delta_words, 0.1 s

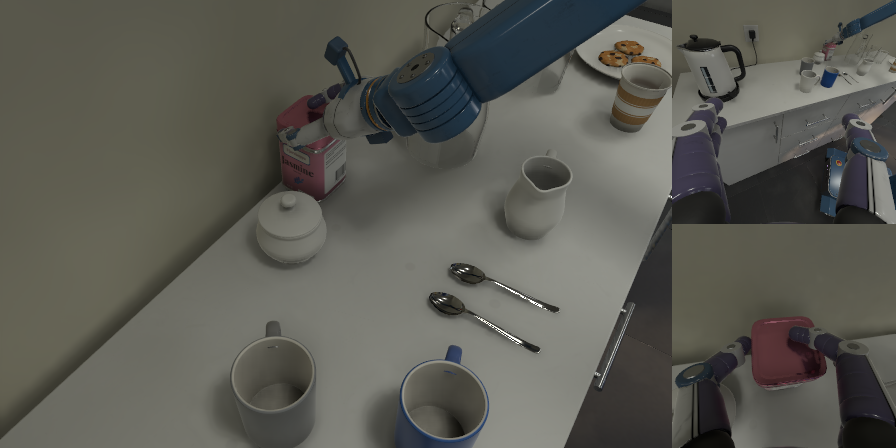R -30 466 621, -55 57 61, 68 -12 72, 58, tips 0 -45 145, 12 13 142, -12 48 146. L 134 310 -345, -47 36 81, 86 -3 51, 126, tips 0 75 145, 12 -74 147, -12 -74 147. Camera 1436, 0 74 68, 100 -1 0

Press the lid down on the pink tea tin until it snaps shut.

R down 8 near 1 tipaway 0 close 15t500529494i500500500m500461493 L right 0
